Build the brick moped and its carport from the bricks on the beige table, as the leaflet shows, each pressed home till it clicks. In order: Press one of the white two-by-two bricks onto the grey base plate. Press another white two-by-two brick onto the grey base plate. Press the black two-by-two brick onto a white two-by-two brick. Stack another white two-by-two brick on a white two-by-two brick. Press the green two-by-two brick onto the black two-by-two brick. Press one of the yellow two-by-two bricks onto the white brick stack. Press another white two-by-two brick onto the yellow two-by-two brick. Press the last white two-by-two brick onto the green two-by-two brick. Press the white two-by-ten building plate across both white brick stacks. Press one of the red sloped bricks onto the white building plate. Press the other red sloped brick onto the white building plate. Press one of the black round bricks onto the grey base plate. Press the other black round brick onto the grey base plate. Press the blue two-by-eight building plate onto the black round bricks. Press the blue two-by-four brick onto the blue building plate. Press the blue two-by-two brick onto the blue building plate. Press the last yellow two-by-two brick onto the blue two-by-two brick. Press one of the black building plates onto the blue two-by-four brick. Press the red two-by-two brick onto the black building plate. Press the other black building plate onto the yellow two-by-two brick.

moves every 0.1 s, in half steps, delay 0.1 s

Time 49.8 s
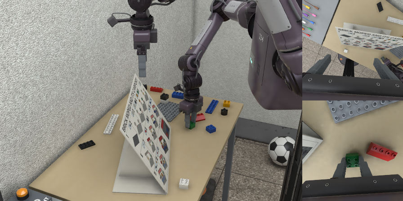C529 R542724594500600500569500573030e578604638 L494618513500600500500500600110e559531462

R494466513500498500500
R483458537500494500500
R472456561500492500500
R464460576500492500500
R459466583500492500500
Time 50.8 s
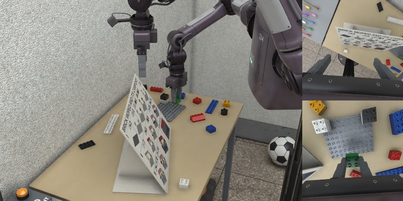C529 R525708629500600500559500581030e587599640 L494618513500600500500500600110e559531462

R459490583502492502500
R466500572502492500500e452500493
R474508556502494500500
R483512535502496502500
R498520512
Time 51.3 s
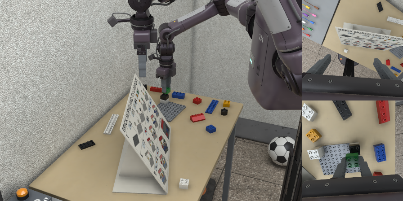C529 R516707648500600500553500585030e579599639 L494618513500600500500500600110e559531461

R502512502
hold
hold
hold
R502502498
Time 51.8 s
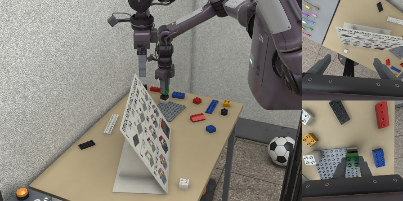C529 R515710650500600500552500585030e577600638 L494618513500600500500500600110e559531461

R500506498500498500500
R502506500
R502502500
R502500498
R501500496
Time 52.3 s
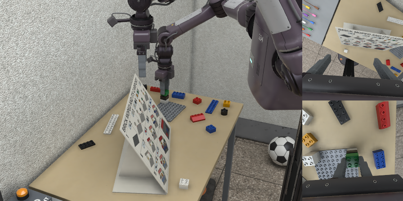C529 R515712650500600500551500586030e576600638 L494618513500600500500500600110e559531461

R504502497
hold
R504504497
R504510497
R504514497
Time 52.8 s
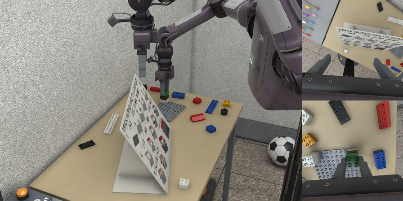C529 R515713650500600500551500586030e576601637 L494618512500600500500500600110e559531462

R504516497
R504514497
hold
hold
R504506497
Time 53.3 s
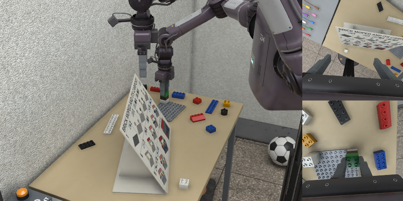C529 R515713650500600500551500586030e575601637 L494618512500600500500500600110e559531462

R504500497500500498518
hold
R504498497
hold
hold
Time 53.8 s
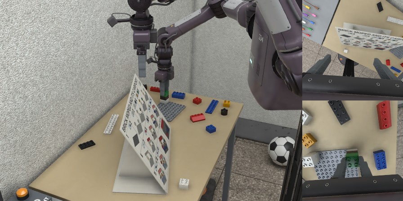C529 R515713650500600500551500586044e575601637 L494618513500600500500500600110e559531462

hold
R502494498
R502480498
R499466496500498502500
R490466487500492502500
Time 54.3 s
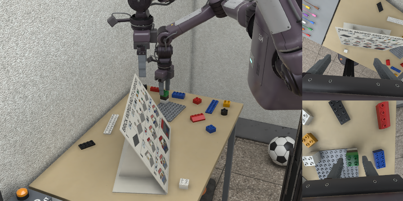C529 R514709650500600500551500586048e577600638 L494618513500600500500500600110e559531461

R477472477500486500500
R456480464500476498500
R443488458500468500500
R441496452500466500500
R441504452500466500500
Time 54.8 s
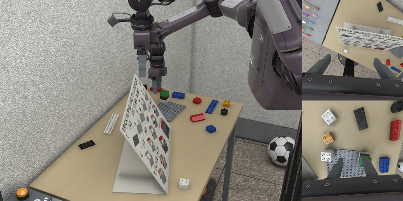C529 R502705641500600500529500596048e567600634 L494618513500600500500500600110e559531462

R443512454500466500500
R445520455500468500500
R452530458500472502500
R461540467500478502500
R477536481500486500500
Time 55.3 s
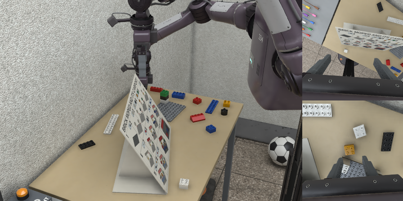C529 R487713630500600500501500600048e552604624 L494618513500600500500500600110e559531461

R493528491500494500500
R504514497
hold
hold
R502496498
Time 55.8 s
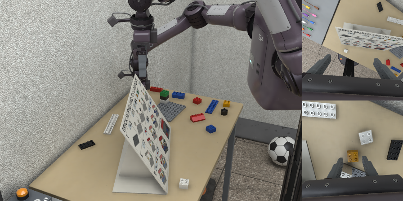C529 R486717629500600500499500600048e549606622 L494618513500600500500500600110e560531461

R502500498
R502514498
R504528499
R506530499
R504524497500500502460
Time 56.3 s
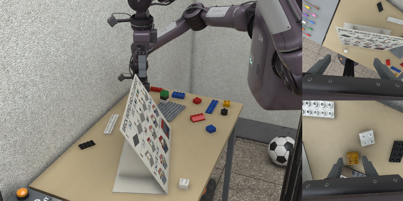C529 R486722629500600500499500600048e548610620 L494618513500600500500500600110e559531461

R504512497500500502460
R504502499502500500460
R504498497502500500460
R502496498500500500469
hold
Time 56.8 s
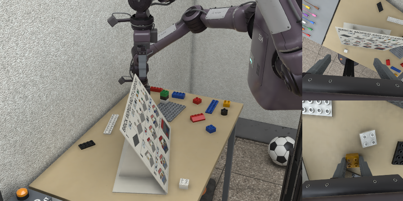C529 R486724629500600500499500600031e547611620 L494618513500600500500500600110e560531461

R504494497
R504474497500502500500
R506448497500504500500
R515426492500514500500e520458525
R524418486500526500500e531458532
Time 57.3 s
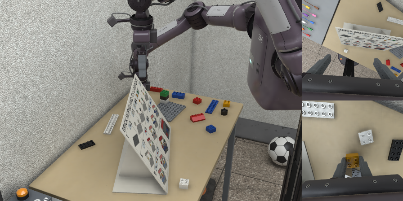C529 R487715628500600500504500600030e551605624 L494618513500600500500500600110e559531461

R534436481500540500500e533472530
R543464478500550500500
R543490476500550498500
R535510479500546498500
R524522484500532500500
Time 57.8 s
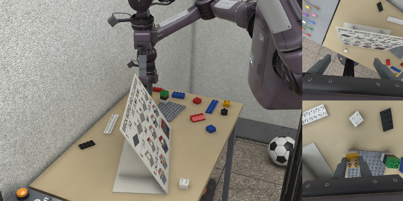C529 R497707623500600500545500589030e561601631 L494618513500600500500500600110e559531462

R515522492500516500500
R507512495
R504502497
hold
hold
hold
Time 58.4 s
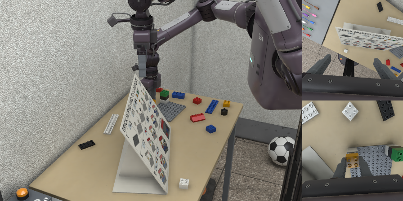C529 R498710622500600500551500586030e562602631 L494618513500600500500500600110e559531461

hold
R502502498
R502506498
R502506498
R502504498500500502500
R502502498
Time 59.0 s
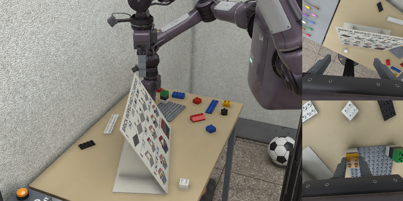C529 R498712622500600500551500586030e561603631 L494618513500600500500500600110e559531461

R502500498
R502500498
R502502498
R502504498
R502510498
R502514498
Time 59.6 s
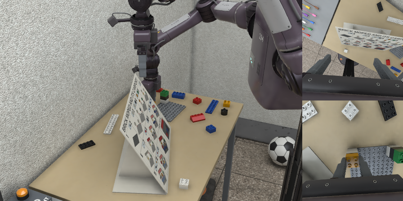C529 R498712622500600500551500586030e561603631 L494618513500600500500500600110e559531462

R502516498
R502514498
hold
hold
R502506498
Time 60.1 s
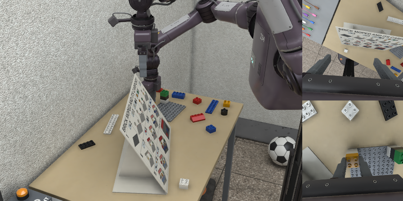C529 R498713622500600500551500586030e561604630 L495618512500600500500500600110e559531462

R504500497500500500518
hold
R504498497
hold
hold
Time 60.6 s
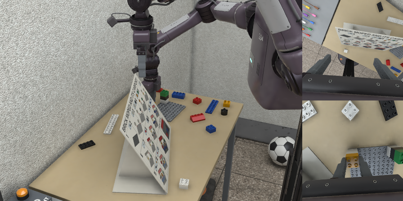C529 R498713622500600500551500586030e561604631 L494618513500600500500500600110e559531462

R502498498
R502494498
R502476498
R505452495
R518434483500498500500
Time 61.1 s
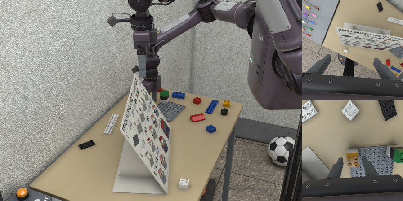C529 R498710622500600500551500586048e563602632 L494618513500600500500500600110e559531461

R532428469
R547436451500496500500
R559452435500494500500
R564468424500494500500
R563480418500494498500
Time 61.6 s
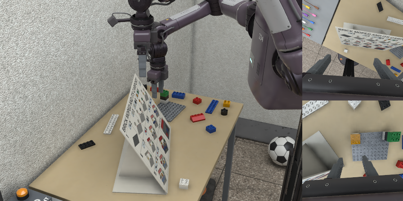C529 R510694610499600500548500588048e574598637 L494618513500600500500500600110e559531461

R560490415500494498500e498496500
R558494413500492500500e492496497
R554498409500492500500e479502493
R551504408500492498500e462506485
R545508405500494498500
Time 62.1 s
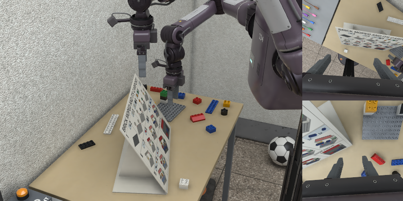C529 R525692586500600501542500591048e571598636 L494618513500600500500500600110e559531462

R539510404500494500500
R532512402498492500500
R526514401498492500500
R522516400500492500500e414520438
R520518398500494500500e408506422
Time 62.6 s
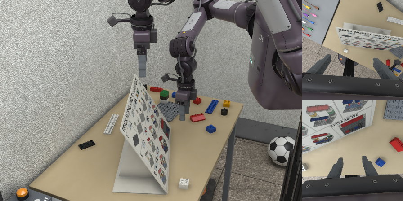C529 R534696560500600500535500594048e550603624 L494618513500600500500500600110e559531462

R514520397500494500500e410502410
R508522400500492500500e426516406
R502522399500492500500e439528402
R498524399500494500500e450528402
R494526402498494500500e462526402
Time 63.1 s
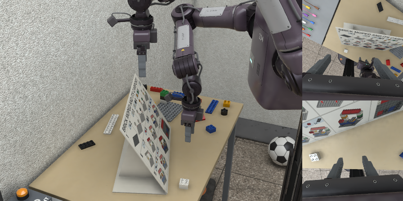C529 R535702532500600501529499596048e530607597 L494618512500600500500500600110e559531462

R490528402498492500500
R484530403500494500500
R482530406500494500500
R482530416498494502500
R484530434498496502500
